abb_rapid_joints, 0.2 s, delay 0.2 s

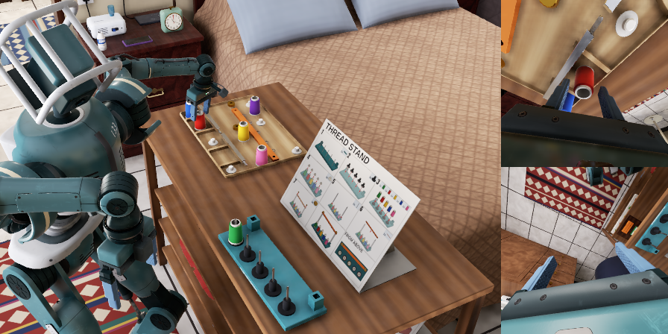R joints -21 137 33 99 -46 87 -149, 414 -290 369, 0 0 -100, 0 100 0, 110. L joints 101 137 -106 86 73 -86 117, -21 699 65, -18 4 -98, -25 -97 0, 54. Torso joints 372. Base. Camera 953 -899 1220, -35 72 -60, 90 43 0
T_ROB_R: MoveAbsJ [-20.7,137.3,33.3,99.4,-46.5,86.6,-149.3], vmax, fine, tool0;
T_ROB_R: g_MoveTo 110.0;
T_ROB_L: MoveAbsJ [100.8,137.5,-106.2,86.2,73.3,-85.6,117.0], vmax, fine, tool0;
T_ROB_L: g_MoveTo 54.2;
Set_torso [371.8];
Set_base [0.0,0.0,0.0];

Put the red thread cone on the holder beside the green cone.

T_ROB_L: MoveAbsJ [101.6,137.5,-108.1,85.4,72.8,-84.0,116.9], vmax, fine, tool0;
